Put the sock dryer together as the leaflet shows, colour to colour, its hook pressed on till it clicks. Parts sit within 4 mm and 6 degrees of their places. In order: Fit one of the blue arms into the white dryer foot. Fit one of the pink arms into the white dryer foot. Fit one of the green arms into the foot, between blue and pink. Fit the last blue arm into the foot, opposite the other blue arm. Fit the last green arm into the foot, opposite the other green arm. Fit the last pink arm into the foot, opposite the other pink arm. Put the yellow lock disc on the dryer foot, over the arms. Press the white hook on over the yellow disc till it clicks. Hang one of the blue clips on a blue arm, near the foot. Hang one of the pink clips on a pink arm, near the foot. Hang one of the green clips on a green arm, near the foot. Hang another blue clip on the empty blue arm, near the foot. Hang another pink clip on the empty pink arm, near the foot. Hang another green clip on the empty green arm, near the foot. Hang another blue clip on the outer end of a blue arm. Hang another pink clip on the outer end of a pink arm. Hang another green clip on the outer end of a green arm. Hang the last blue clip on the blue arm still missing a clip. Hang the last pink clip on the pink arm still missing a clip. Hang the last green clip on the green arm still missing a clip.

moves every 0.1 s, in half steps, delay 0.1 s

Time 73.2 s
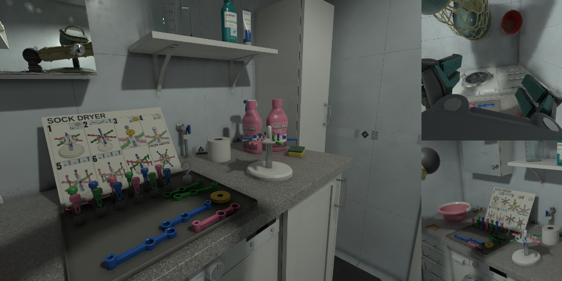C513 R509491233501600500403501476112e594418316

hold
B502500504
B508500515
B515500529
R496502502 B521501543
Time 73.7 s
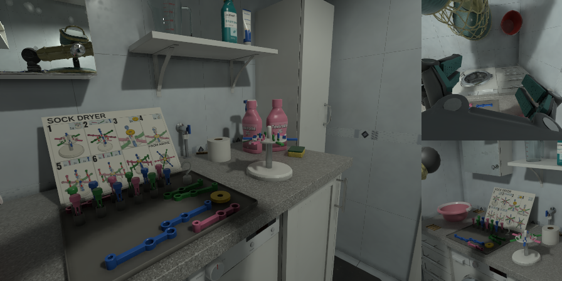C513 R507491231501600500404501472112e587418319

B528501555
B532502562
B535502569
B537502570
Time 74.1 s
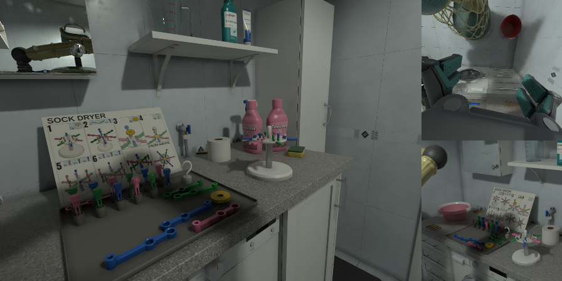C513 R497491224501600500411501455112e560418325

B536502570
R500500498 B534502568
B531502560
B526501549
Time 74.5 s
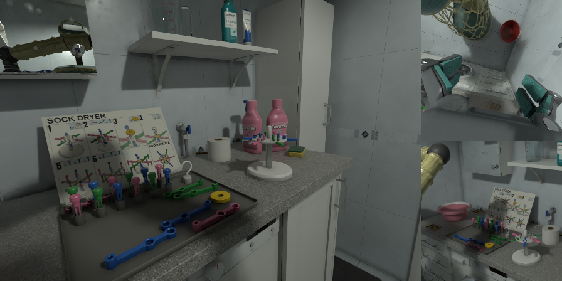C513 R488492214501600500422501438112e530418326

B520501537
B512501523
R502498500 B505500509
hold
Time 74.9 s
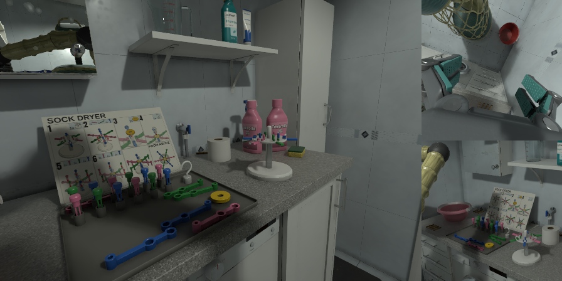C513 R485492210501600500427501432112e518418325

hold
R500500502
hold
hold
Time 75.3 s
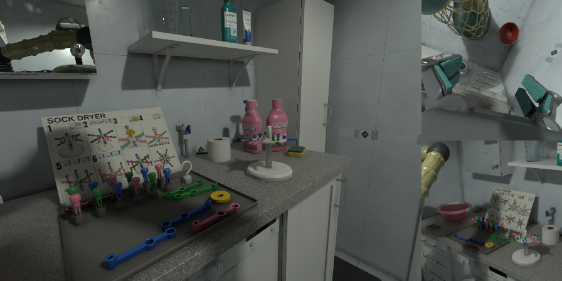C513 R485492211501600500427501432112e518418325

hold
hold
R495502505500502500500
R486510516498508500500
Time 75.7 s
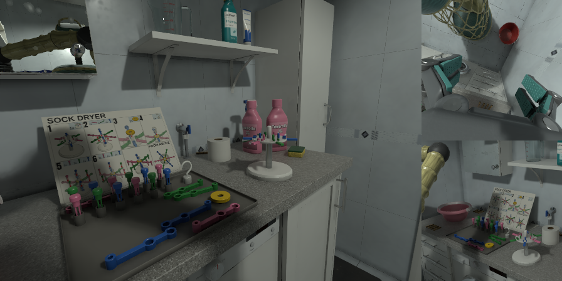C513 R485492211501600500426501432112e518418325

R475518529498516500500e511500523
R463524547496524498500e515498528
R451532562494530499500e521500542
R443542579494538501500e526502551
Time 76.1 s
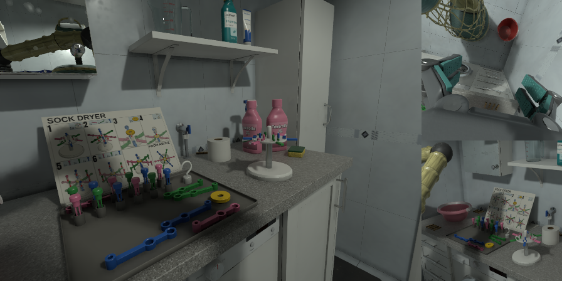C513 R477497221501600497416499446112e522419332

R437550598494544501500e531504559
R435556615492548501500e538504566
R435560631490552501500e545504569
R437566649490556501500e549506573
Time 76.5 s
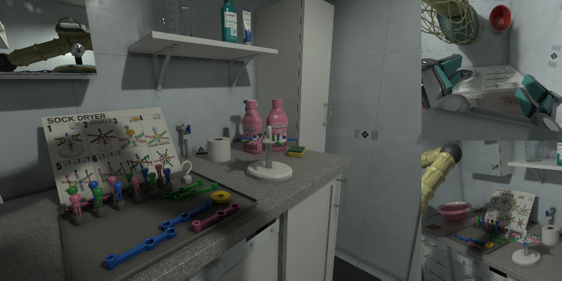C513 R463510245499600491402497480112e530420346

R445570660492558501500e551510572
R456572666492558501500e555510570
R466574671492558501500e559510570
R477572674492558503500e560512565
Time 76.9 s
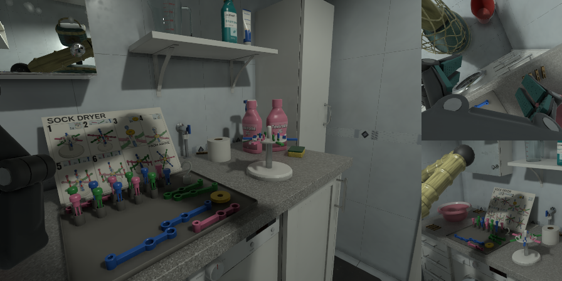C513 R453526281494599486403498525112e541423362

R490572670494556503500e559512559
R501570663494552503500e557512554
R509562646496546502500e552510546
R515556629496540502500e547510539
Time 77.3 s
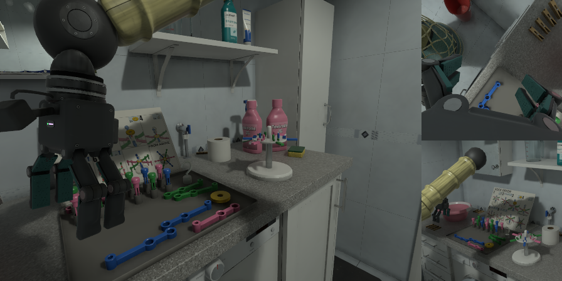C513 R453541317487598484420499560112e554427374

R519548610498534500500e540508531
R521538588498526500500e531506524
R515526561500518500500
R510516535500512500500
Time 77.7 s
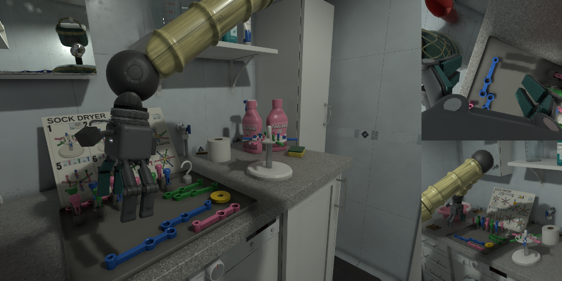C513 R457550337483597485435501576112e561429380

R503506512
hold
hold
hold
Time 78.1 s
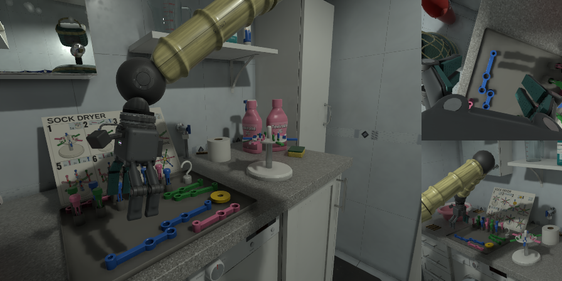C513 R457551338483597485436500577112e562429381

hold
R500484500500500500460
R500472498500500500460
R498478496500500502460
R495498493500500502460
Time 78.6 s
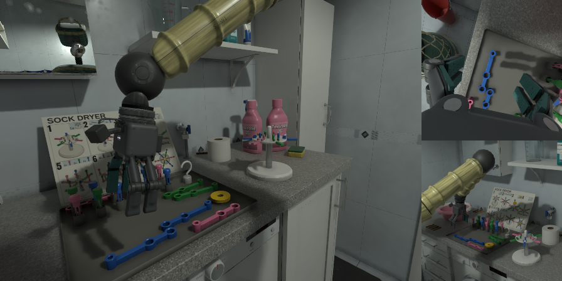C513 R457547338483597485436500577084e564427381

R493526491500500500460
R493552491502500500468
R495560493
R497554494500500500500e475524495
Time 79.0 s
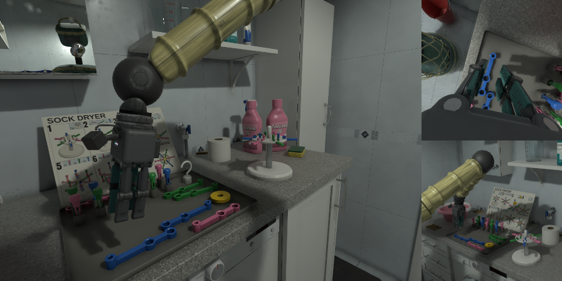C513 R456554336482597486436499577025e558431380

R500540498e481518496
R500524500
R500512500
R500506498
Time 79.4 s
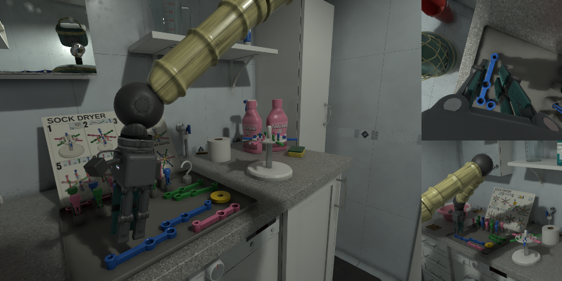C513 R456562336483597486436500577025e556434379

R500502498
hold
R500500500
hold
R500502500
R502512500
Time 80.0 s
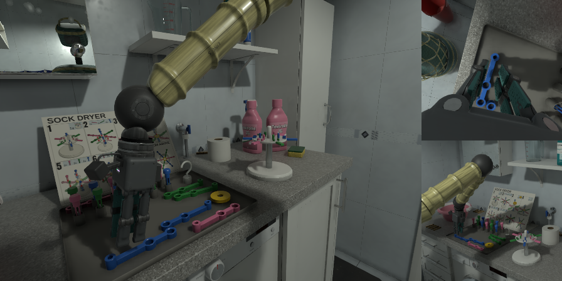C513 R455563336482597486436500577025e555435379

R502524500
R502528500
R500528500
R500522500
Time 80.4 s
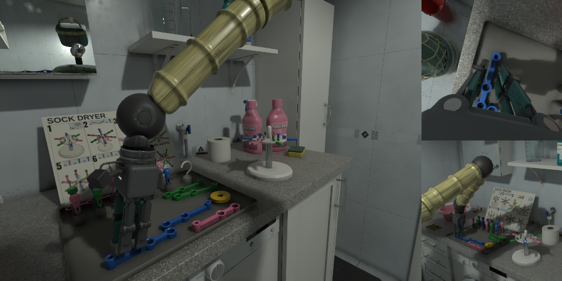C513 R456568336482597486436500577025e554438379

R502516498
R502510498
R500508500
hold
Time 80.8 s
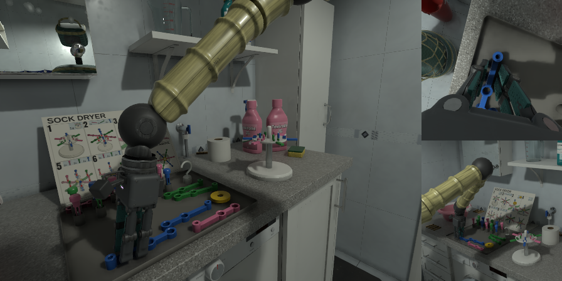C513 R456571336482597486436500577025e553439379

hold
R500498498500500500475
hold
R500500500
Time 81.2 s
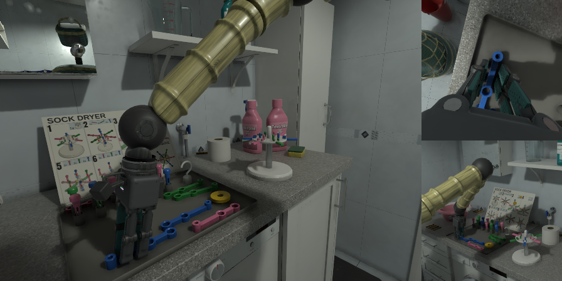C513 R456571336482597486436500577013e553439379

hold
R500500500
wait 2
R502482502
R509464507500502500500
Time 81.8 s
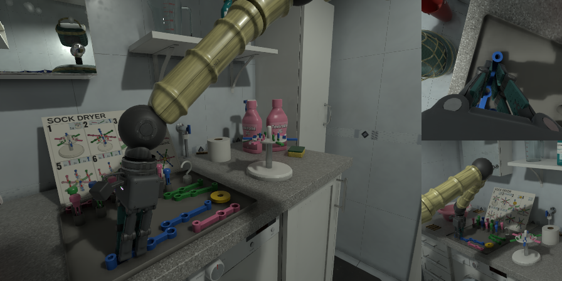C513 R456571336483597486436500577011e553439380

R531450524500506500500
R553444542500508500500e569452520
R569442558500512500500e588450526
R581444569500516498500e600452528
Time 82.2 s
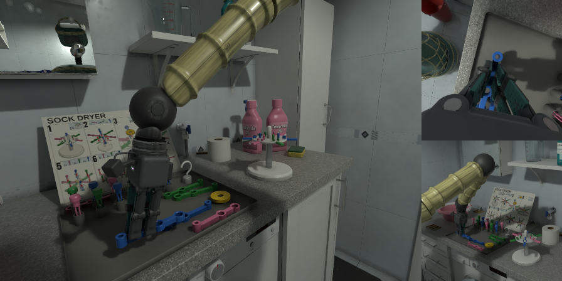C513 R464560343481597487440499580011e567429383

R585450572498520498500e604456526
R587452574500522498500
R587454574500524498500
R587456574500526498500
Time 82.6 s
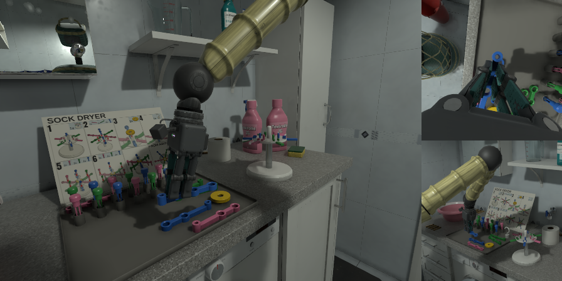C513 R483549359479597490453499588011e591420388

R590460576500528498500
R589460574500528498500e607470499
R590460576500530500500
R590460576500530498500
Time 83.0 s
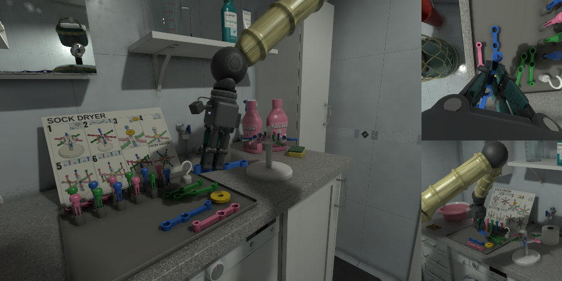C513 R503540375477597494472500596011e616414389

R590462576500530498500
R590464576502530498500
R590466576502530498500e601488482
R590464578500530498500e600494480
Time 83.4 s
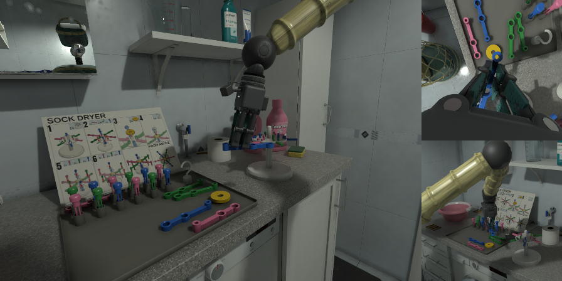C513 R522532391477597499495500600011e641412386

R592466578500530498500
R592468578502528498500
R590474576502524498500
R585478574500524498500
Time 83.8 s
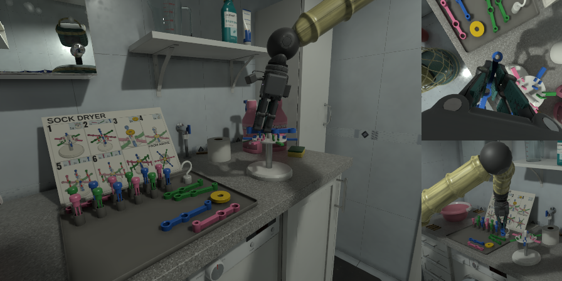C513 R543525408477597503516500599011e663415382

R579482567500520498500
R570488560502516498500
R563496555502514498500
R552502546502510498500e533512490
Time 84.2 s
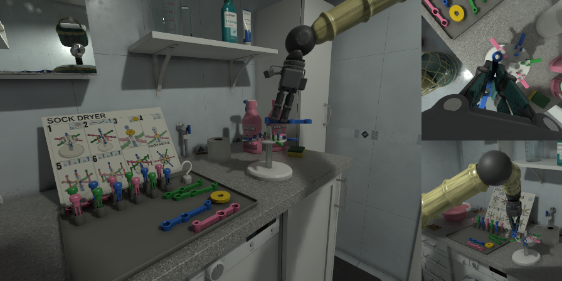C513 R559522422477597506529501596011e678421379

R541512537502508498500
R531520526
R518522514500504498500
R507518505
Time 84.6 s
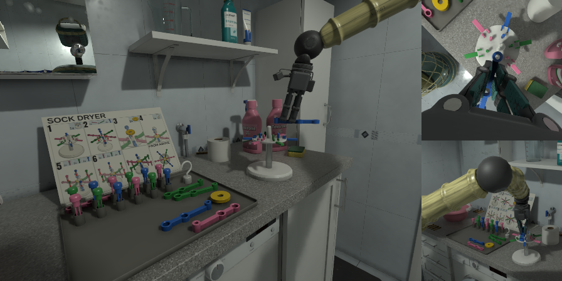C513 R568525429478597507534500594011e681424378

R500512502
R498506498
R500502498
hold
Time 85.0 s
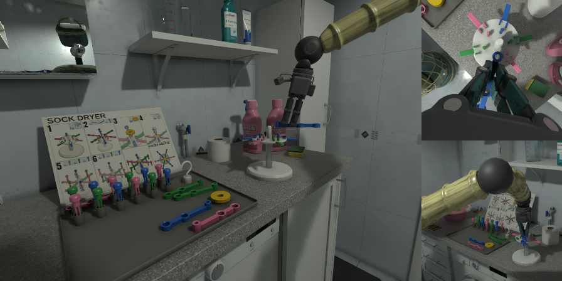C513 R568528429479597508535500594011e681424379

hold
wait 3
R498498498
hold
R498498498
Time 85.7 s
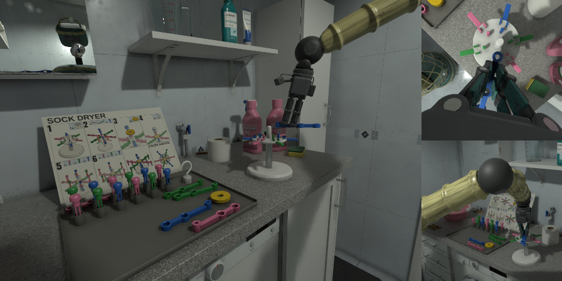C513 R568528429479597508535500594011e681424379

hold
hold
R500504496
R502512496
R502518496
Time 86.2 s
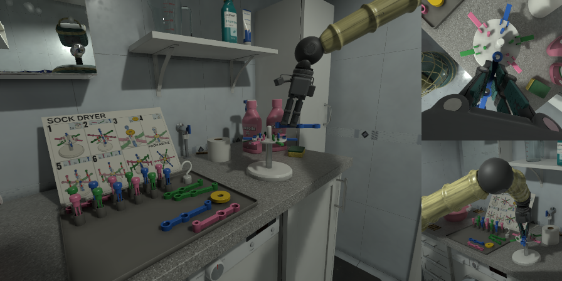C513 R568529429479597508535500594011e681424379

R502522496
R500524498
R500526498
R500524498
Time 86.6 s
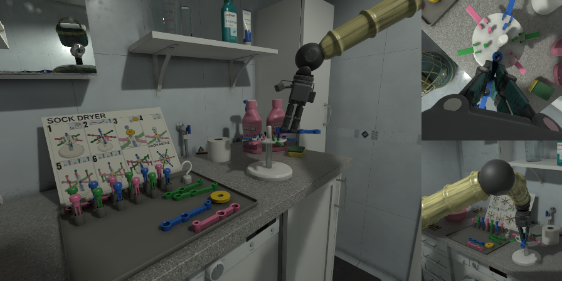C513 R568534429479597508535500594011e680426380

R498520498
R498514498
R498508498
R498504498
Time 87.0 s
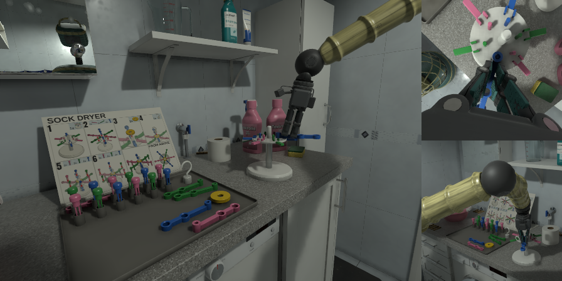C513 R568538429479597508535500594011e679427381

hold
hold
R498500498500500500510
R498500498500498500507
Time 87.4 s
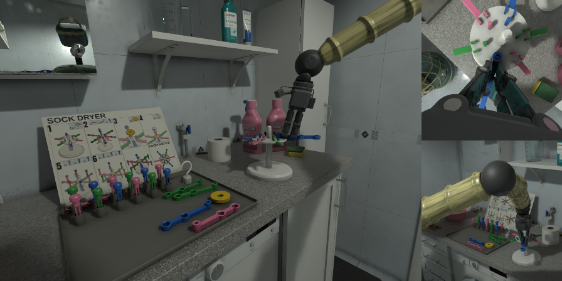C513 R568538429479598508535500594015e678427382

hold
hold
R500490496
R500472496
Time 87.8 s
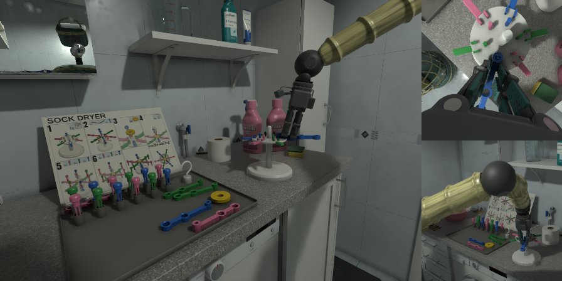C513 R568538429479597507534500594019e679427381

R486462486500498500500
R466466468500494500500
R443478446500486496513
R423494429499478494500
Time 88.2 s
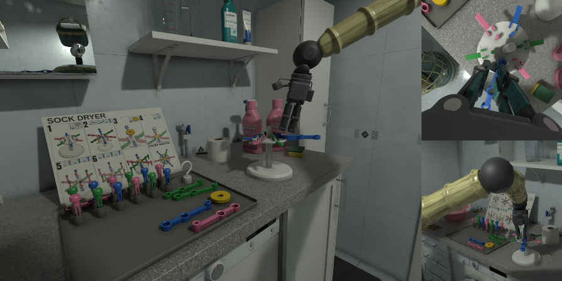C513 R562531422480598506529500596021e675422381

R409510416499470494500
R407518410499464492500
R407522412499462492500e388474522
R407526410499460492500e384482520
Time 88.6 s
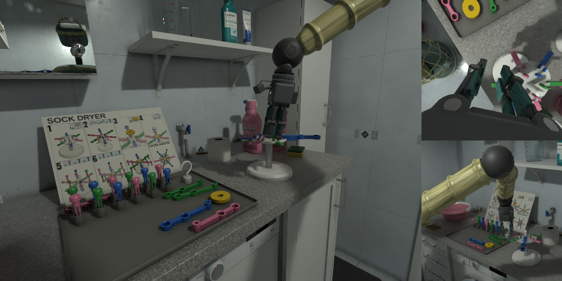C513 R542534404485599502504499600032e652415386

R409530412499458492500e379490517
R409530414499456492500
R407532414501456492500
R407534414501458494500
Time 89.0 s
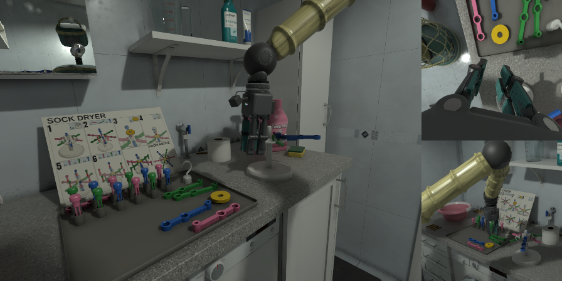C513 R522541385493600498472500596032e623413388

R409536414503462494500
R411540416503464496500
R414544418503466496500e369516483
R418546423502472496500e374520477
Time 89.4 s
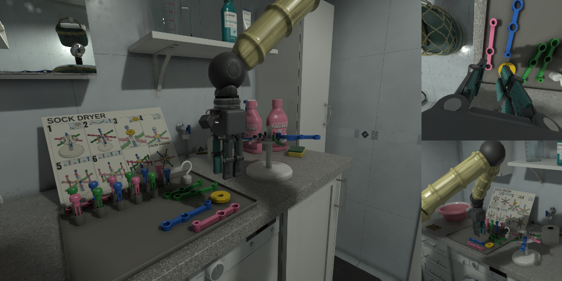C513 R502550367498600499446500584032e594416386

R430546434502480498500
R446546452502486500500
R466540470500492502500
R484532488500496502500
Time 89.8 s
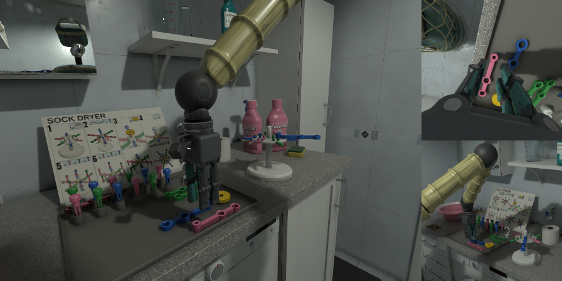C513 R490560356500600500437500578032e575421383

R496520497
R500510498
R500504500
R500502500
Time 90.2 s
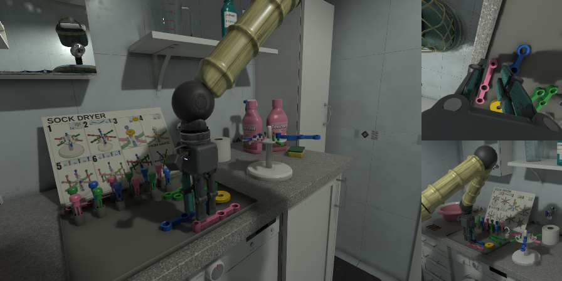C513 R489563355500600500436500577032e573423383

hold
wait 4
R502500500
hold
R500500500
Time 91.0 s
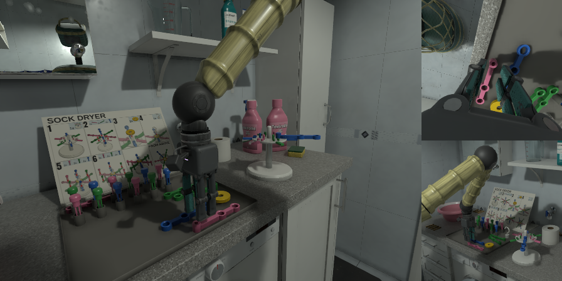C513 R490563355500600500436499577032e573423383

hold
R500500500
R500502500
R502514500500502500500
R504526502
R502526502500502500500
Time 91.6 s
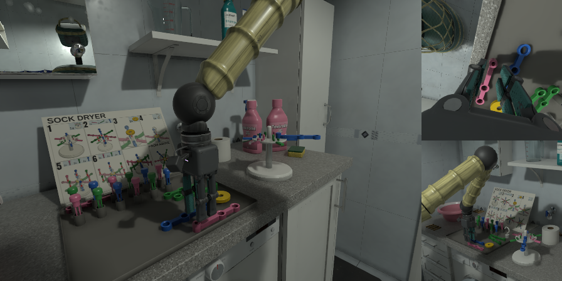C513 R490565355500600500437500578032e572424383

R500520500
R500514498
R500508498
R500504500
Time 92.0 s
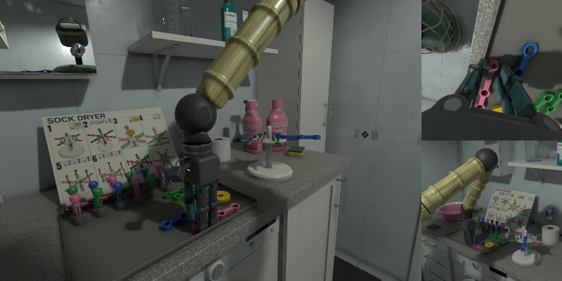C513 R490570355500600500438500578032e570426383

hold
R500500500500500500469
hold
hold
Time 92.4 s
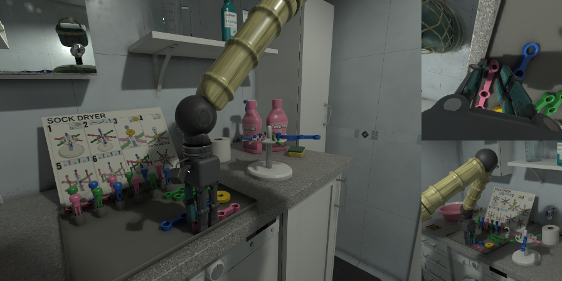C513 R490570356500600500438500578025e570426383

hold
hold
hold
R502482500
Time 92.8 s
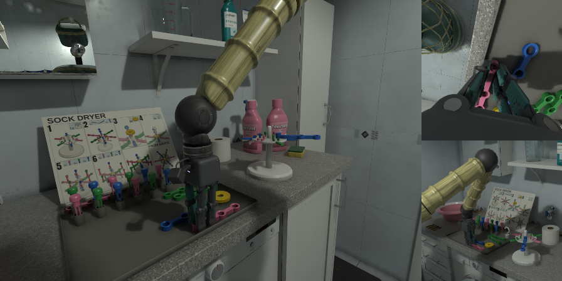C513 R490570356500600500438500578018e570427383

R504462503500502500500
R515444520500516500500
R529436539500532500500e557454501
R541436558498552500500e568450500
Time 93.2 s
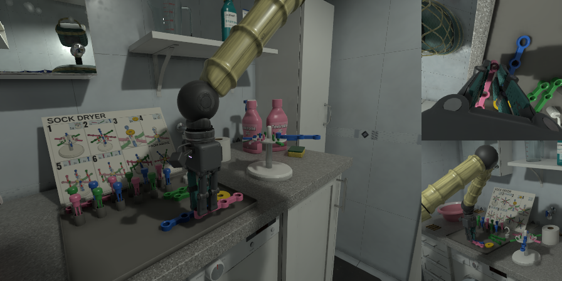C513 R493559360499600500448499585018e579419384

R549440569498572498500
R549450569500580498500
R546458565502582500500
R541466559500580500500
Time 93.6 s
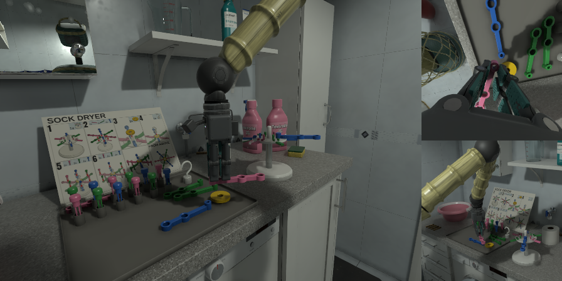C513 R504548375499600500503500600018e593409382

R541468556500580498500e532462480
R539470556500582498500e523460475
R537472554500582500500e521460475
R536474552500580500500
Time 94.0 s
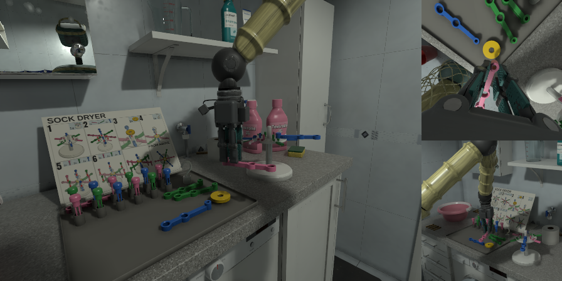C513 R513541387499600500561501579018e600401378

R536474552502580498500
R538474552500580498500
R536474550500580500500
R536474552500580500500e503468471
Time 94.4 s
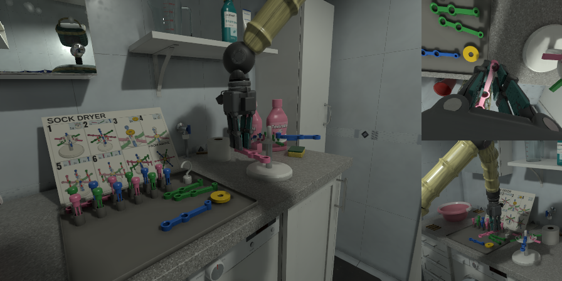C513 R521536398500600500596500529018e604395373

R539474554500580498500
R539476554500578498500
R537478554502574500500e521490493
R536480552502566500500e531498502
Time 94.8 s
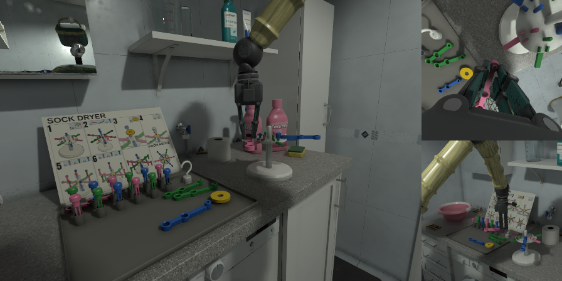C513 R529531410500600500595500470018e607390369

R538480552500560500500e537506510
R536484548500552500500e531506508
R531488543500546500500e527506511
R527492539500536498500e530512515
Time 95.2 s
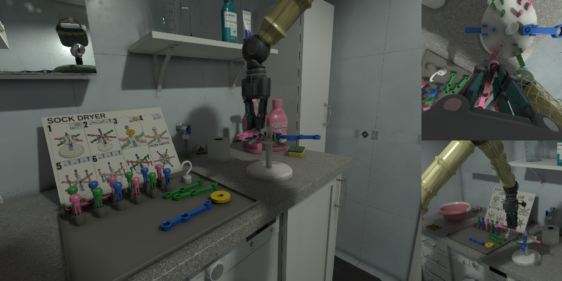C513 R537527421500600499575500434018e614391371

R524498535500528498500e522512514
R519508524500518500500
R507512511502508500500
R500510502
